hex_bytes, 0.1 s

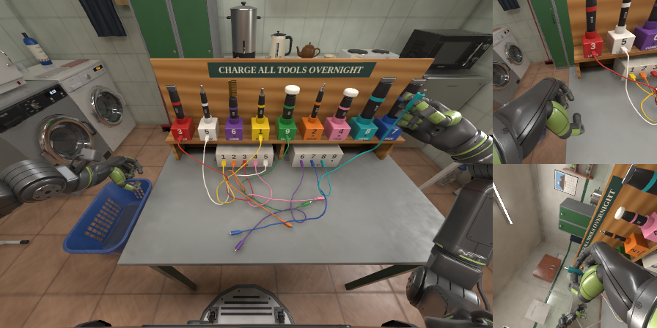R 330 148 323, -92 -39 -1, -2 1 100, 1, tips 17 35 107, 19 56 108, 7 45 62, -10 43 55, -22 42 51. L -333 410 330, 44 88 16, 28 3 -96, 17, tips 17 -24 106, 17 -69 108, 7 -43 74, -10 -40 66, -21 -40 59. Base. Head 0 46. Camera 557, 0 72 70, 100 0 0

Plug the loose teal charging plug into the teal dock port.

8558567147637E67BDFFF8008008008008008008008008008008008008008008007FC7FF800800800800D1B800800800800800800800800800800800800800800800800800800800800
